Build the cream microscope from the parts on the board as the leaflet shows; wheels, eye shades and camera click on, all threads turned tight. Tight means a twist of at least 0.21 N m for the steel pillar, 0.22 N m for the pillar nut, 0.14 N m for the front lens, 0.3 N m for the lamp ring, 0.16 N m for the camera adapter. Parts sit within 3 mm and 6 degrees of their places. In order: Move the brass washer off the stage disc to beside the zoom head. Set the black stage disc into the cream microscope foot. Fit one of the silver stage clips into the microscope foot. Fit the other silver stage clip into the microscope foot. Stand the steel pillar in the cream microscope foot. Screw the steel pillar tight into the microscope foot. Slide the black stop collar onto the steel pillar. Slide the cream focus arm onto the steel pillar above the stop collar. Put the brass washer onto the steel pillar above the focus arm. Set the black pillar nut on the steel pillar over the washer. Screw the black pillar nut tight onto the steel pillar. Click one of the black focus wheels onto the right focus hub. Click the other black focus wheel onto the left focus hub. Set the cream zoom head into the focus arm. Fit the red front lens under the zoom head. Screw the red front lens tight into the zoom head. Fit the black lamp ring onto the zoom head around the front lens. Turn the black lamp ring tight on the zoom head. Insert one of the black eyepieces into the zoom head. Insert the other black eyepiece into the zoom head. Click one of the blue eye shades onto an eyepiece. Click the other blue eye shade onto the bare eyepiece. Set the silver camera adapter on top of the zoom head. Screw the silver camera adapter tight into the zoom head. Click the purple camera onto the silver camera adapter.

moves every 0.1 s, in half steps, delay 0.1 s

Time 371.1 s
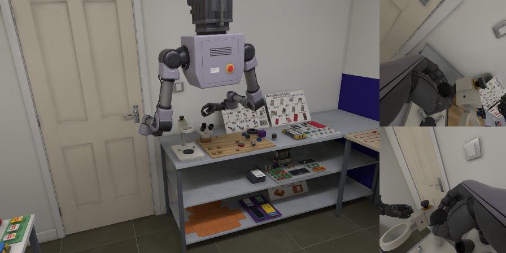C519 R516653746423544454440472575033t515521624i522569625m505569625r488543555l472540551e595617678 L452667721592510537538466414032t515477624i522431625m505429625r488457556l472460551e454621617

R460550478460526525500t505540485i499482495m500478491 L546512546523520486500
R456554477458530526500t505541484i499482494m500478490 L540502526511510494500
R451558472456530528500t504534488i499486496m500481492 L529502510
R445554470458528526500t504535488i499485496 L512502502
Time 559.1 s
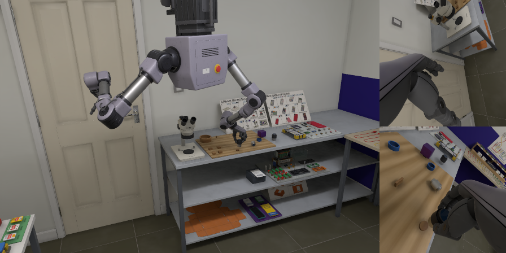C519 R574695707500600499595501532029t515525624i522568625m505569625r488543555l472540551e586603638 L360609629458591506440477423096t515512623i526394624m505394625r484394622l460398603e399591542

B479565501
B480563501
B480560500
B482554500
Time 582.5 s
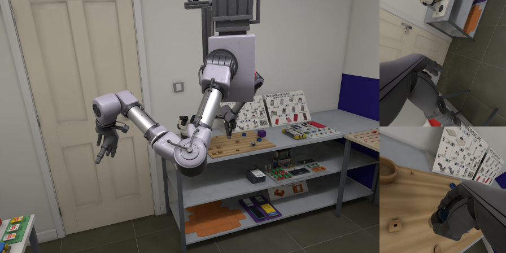C519 R561685731501600500539499592029t515525624i522567626m505569625r488542556l472540551e590578665 L415609482462591482493478403096t515512623i526394624m505394625r484394622l460398603e495591436

hold
Rt504528491i499485495m500485494r500501500
hold
hold
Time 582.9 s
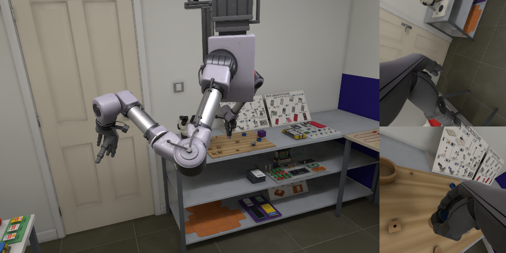C519 R561685731501600500539500592029t515525624i522567625m505569625r488543556l472540551e590578665 L415609482462591482493478403096t515512623i526394624m505394625r484394622l460398603e495591436

hold
R507482487504500501500
R503466476509500504500
R466452479514500513500
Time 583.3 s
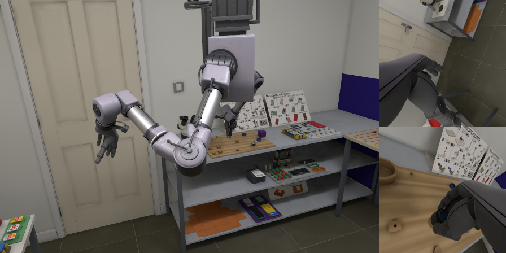C519 R562682729500600502539498592029t515524624i522567625m505569625r488543556l472540551e593573666 L415609482462591482493478403096t515512623i526394624m505394625r484394622l460398603e495591436

R418444483516502524500
R392440490517502526500
R387440492520500522500
R388430488523498519500
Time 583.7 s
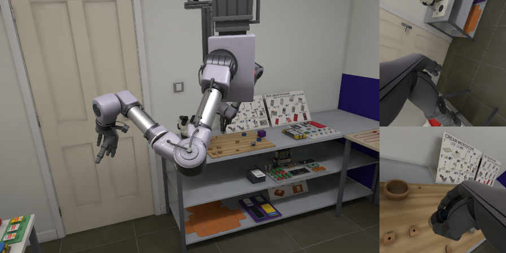C519 R544670726485598515541492591029t515524624i522567625m505569625r488543556l472540551e589563674 L415609482462591482493478403096t515512623i526394624m505394625r484394622l460398603e495591436

R400422480527500516500
R429410455535504509500
R464404425538508504500
R483402413533508507500
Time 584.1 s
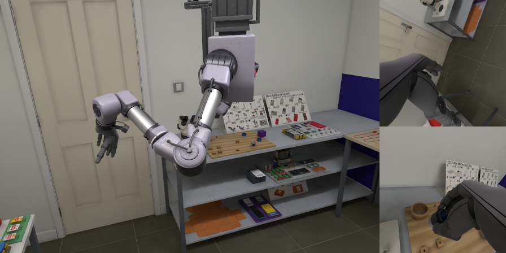C519 R525651718476590537543475587029t516524624i522567625m505569625r488543556l472540551e587562676 L415609482462591482493478403096t515512623i526394624m505394625r484394622l460398603e495591436

R492410411526508511500
R514440409517504506500
R532470402509500496500
R509492416507496485500
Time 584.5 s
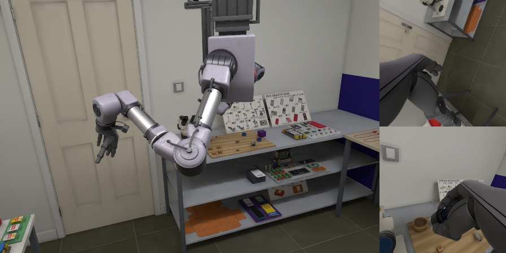C519 R526635699474581552548464580029t516524624i522567625m505569625r488543556l472540551e600573660 L415609482462591482493478403096t515512623i526394624m505394625r484394622l460398603e495591436

R468500434510496480500
R418500451513498486500
R384494468515498499500
R370490478517498506500
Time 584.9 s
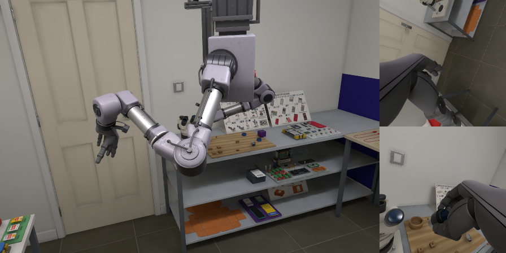C519 R516633686482579559543453577028t516524624i522567625m505569625r488543556l472540551e591605628 L415609482462591481494477403096t515512623i526394624m505394625r484394622l460398603e495591436

R373492483515498505500
R385502491513498505500
R411512507509498504500
R447522518505498503500
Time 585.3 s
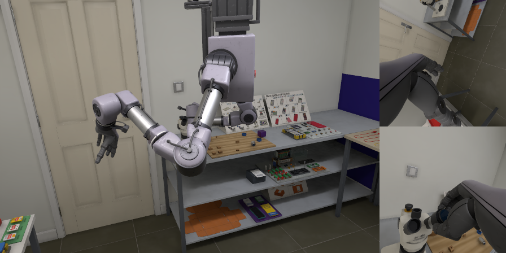C519 R490632684479571567544446572028t516524624i522567625m505569625r488543556l472540551e566619616 L415609482462590481494477403096t515512623i526394624m505394625r484394622l460398603e495591436

R480524520
R497516514
R501506506
hold
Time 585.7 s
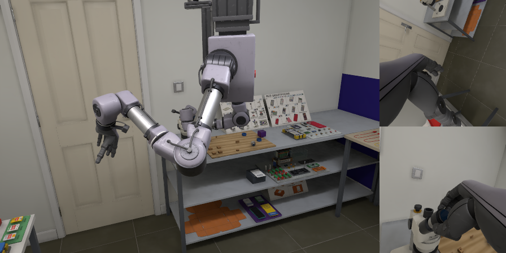C519 R485636687478570568544445571028t516524624i522567625m505569625r488543556l472540551e564619618 L415609482462591482493478403096t515512623i526394624m505394625r484394622l460398603e495591436

R500500500t502528491
hold
hold
hold
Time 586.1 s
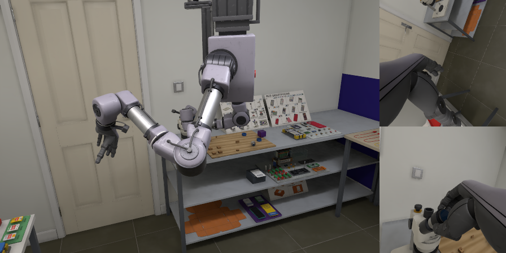C519 R485636687478570568544445571029t515524624i522567625m505569625r488543556l472540551e564619618 L415609482462591482493478403096t515512623i526394624m505394625r484394622l460398603e495591436

R500500502
hold
hold
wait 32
R500500500502500500500
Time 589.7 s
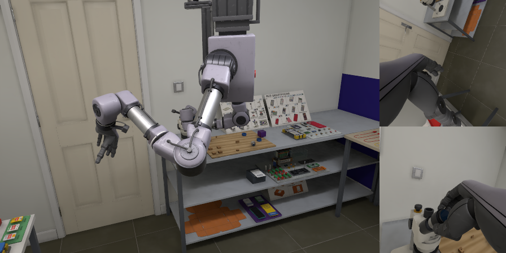C519 R485636687478570568544445571029t515524624i522567625m505569625r488543556l472540551e564619619 L415609482462591482493478403096t515512623i526394624m505394625r484394622l460398603e495591436

R500506500507500504500
R500512502513498505500
R499512504513498505500
R499508504508500502500
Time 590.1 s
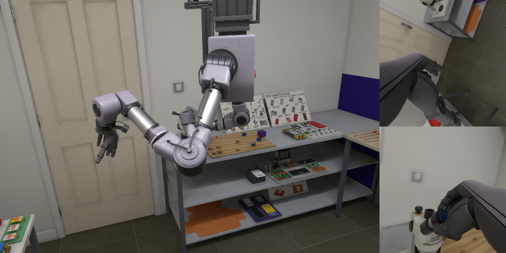C519 R485638688475564573545441567029t515524624i522567625m505569625r488543556l472540551e564619618 L415609482462591482493478403096t515512623i526394624m505394625r484394622l460398603e495591436

R499504504
R500502502t504528491
R500502500498500500500
R500502500494500499500
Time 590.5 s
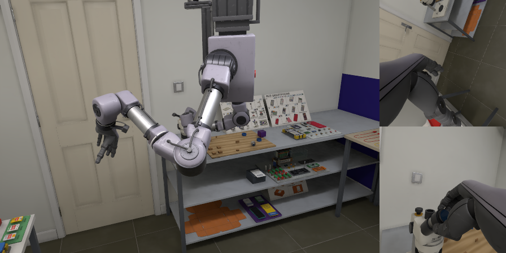C519 R485639688476564573545441567029t515524624i522567625m505568625r488543556l472540551e564619619 L415609482462591482493478403096t515512623i526394624m505394625r484394622l460398603e495591436

R499500504490500498500
R496498507488500498500
R496500509491500496500
R496502509493500496500
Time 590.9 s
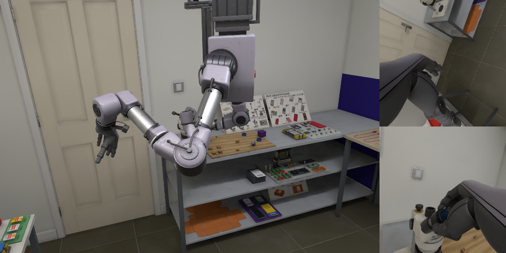C519 R484639690477569568544445571029t516524624i522567625m505568625r488543556l472540551e563619620 L415609482462591482493478403096t515512623i526394624m505394625r484394622l460398603e495591436

R496504509
R496506507
R498508508
R498508508
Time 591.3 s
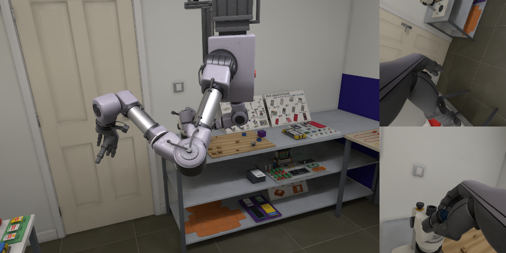C519 R484640691477571567544446572029t516524624i522567625m505568625r488543556l472540551e562619622 L415609482462591482493478403096t515512623i526394624m505394625r484394622l460398603e495591436

R498508508
R498506508
hold
hold
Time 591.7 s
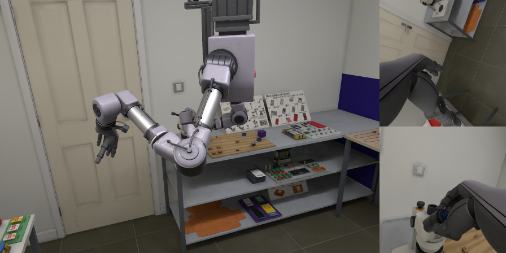C519 R483642693477571567544446572028t516524624i522567625m505568625r488543556l472540551e562619623 L415609482462591482493478403096t515512623i526394624m505394625r484394622l460398603e495591436

hold
R498502500t502524493i499488497m500488495
Rt501510498i500495499m500495498
Rt500499500i500501500m500500501
R500500502m500501500
Ri500501500
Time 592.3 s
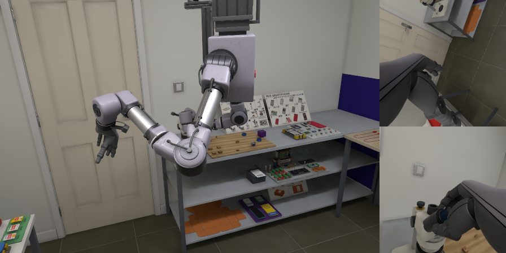C519 R483642693477571567544446572032t515522625i522568625m505570625r488543556l472540551e561619623 L415609482462591482493478403096t515512623i526394624m505394625r484394622l460398603e495591436

Rt500500499i500501500m500501500
Rt500499500i500502500m500502500
Rt500495500i501506500m500506500r500499502l500499502
Rt500491500i501509500m500509500r500499505l500499504
Rt500493500i501508500m500507500r500499505l500499504
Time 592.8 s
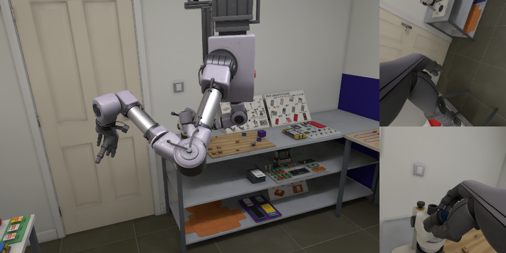C519 R483642693477571567544446572042t515517624i523574625m505575625r488542558l473539553e561619623 L415609482462591482493478403096t515512623i526394624m505394625r484394622l460398603e495591436

Rt500497500r500499505l500499505
Rr500499505l500499504
Rr500498504l500499504
Rr500499503
